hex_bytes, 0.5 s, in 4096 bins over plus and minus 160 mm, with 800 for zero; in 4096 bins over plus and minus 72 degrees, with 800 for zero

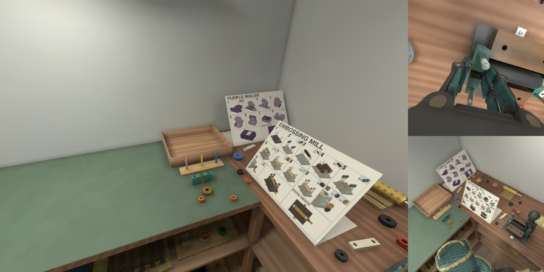R 611 492 63, -1 100 -1, -35 1 94, 35. Base. Camera 598, 0 47 88, 100 0 0

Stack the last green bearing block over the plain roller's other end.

81281B4DD800800800AF4800800800
